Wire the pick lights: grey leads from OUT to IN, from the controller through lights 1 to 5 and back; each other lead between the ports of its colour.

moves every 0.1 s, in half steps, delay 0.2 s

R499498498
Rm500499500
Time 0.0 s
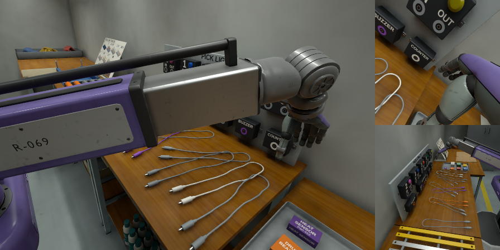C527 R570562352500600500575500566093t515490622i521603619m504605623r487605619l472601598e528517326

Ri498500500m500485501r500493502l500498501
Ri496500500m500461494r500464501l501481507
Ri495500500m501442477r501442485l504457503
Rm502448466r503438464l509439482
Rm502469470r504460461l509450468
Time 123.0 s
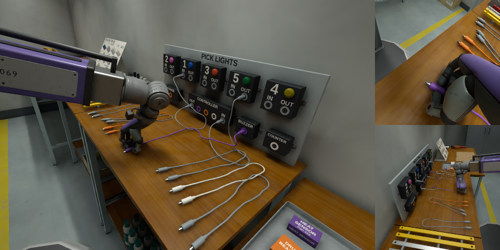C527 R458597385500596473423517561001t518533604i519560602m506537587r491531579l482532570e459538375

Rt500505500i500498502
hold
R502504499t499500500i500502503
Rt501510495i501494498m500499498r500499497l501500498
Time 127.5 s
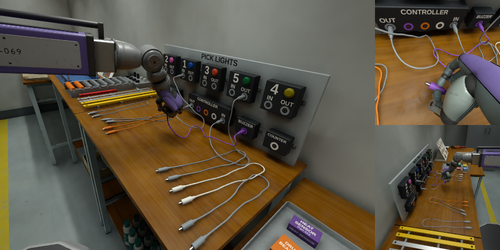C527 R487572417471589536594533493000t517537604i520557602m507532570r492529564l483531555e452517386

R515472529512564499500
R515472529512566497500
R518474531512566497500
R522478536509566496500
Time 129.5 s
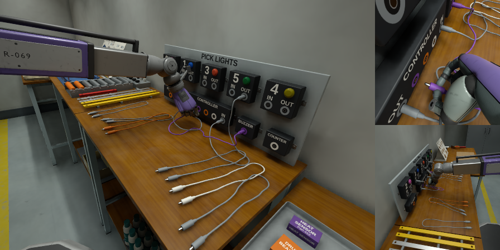C527 R510583446515582555559537429000t517537605i519557603m507532569r492528562l483531554e464530420

R501498497
hold
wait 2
R503500505500504500500
R508502509502506499500
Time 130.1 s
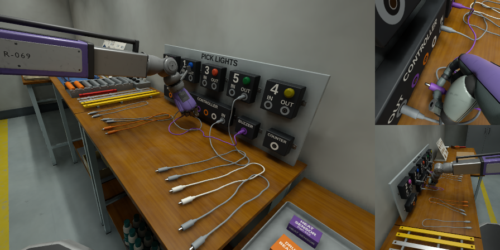C527 R510583446515582555559537429000t517537605i519557603m507532569r492528562l483531555e464530420

R513502513
R515500512
R511498509m500501501r499500500
R509498506
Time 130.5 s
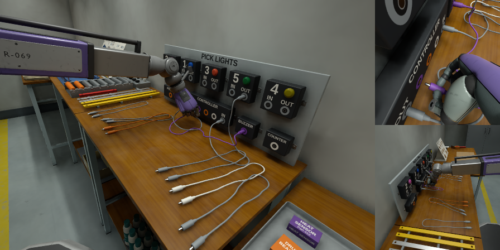C527 R512584448517582556558538427000t517537605i519557603m507532569r492528562l483531555e466531423

R506498506
R508496504
R507492503
R507488503t503516490i503487492l501500501
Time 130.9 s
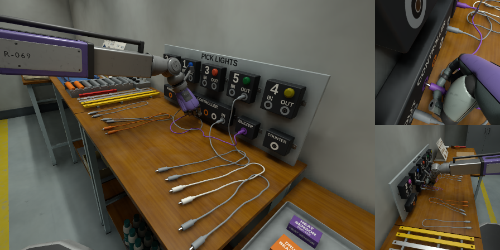C527 R514584449517582555558538427000t516537605i519558603m507533570r492528563l482531556e467531424

R506490506t504519487i504484489
R507492507t504521485i504482487
R509494510t505523483i505480485
R512496514t506525480i505479482
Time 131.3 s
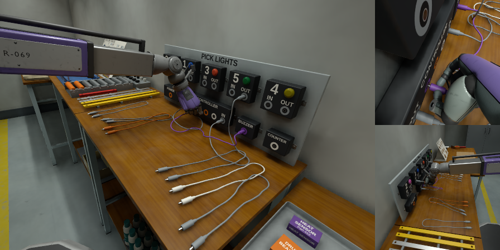C527 R515583450517582555557538427000t515537604i519557603m507533570r492528563l483531556e468530425

R510498515t507527478i506477480
R508498512
hold
hold
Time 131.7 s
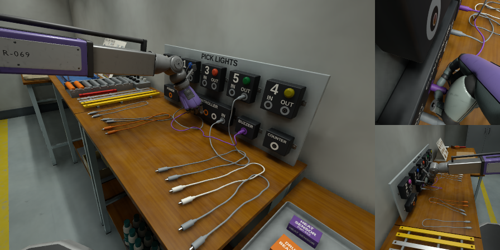C527 R516582451517582555557538427000t514538604i519557603m507533570r492528563l483531556e470529426

R502498503
R499498498
R497498495
R497498495
hold
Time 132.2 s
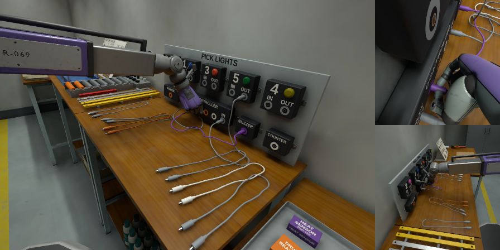C527 R516582451517581556557538427000t515538605i519557603m507533570r492528563l483531556e469529425

hold
R500498500
R501498502t504522484i504482486
Rt501508495i501493496
R501498502t500499500i500501500r500500501l499500500
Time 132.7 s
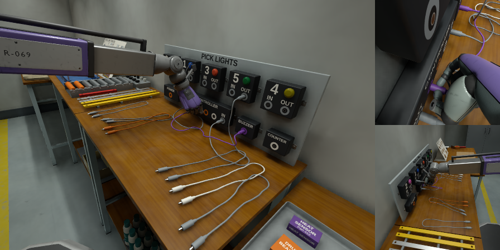C527 R516582451516582555558538427000t515538605i519557603m507533570r492528563l483531556e469529425

Rr500501500l499500500
Rt501499500r500500499l501500500
Rt501499500i500501500r500500499l501500500
Rt501497500i500502501
Rt500493500i499506501m500500504r500500503l500500502
Rt502492501i499507502m500501506r500499506l500500508
Rt502496499m500502509r500501509l501499509
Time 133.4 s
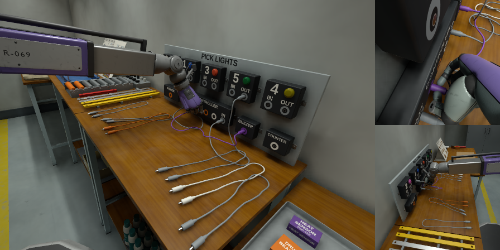C527 R516582451517581556558538428000t516535605i519561604m507533570r492529563l482531556e469529426

Ri500501501m500502509l500501507
Rt501501499i500499500m500503508r500501505l500501504
R498496497m500501503r499501503l500501503
R494486487m500501503r499501503
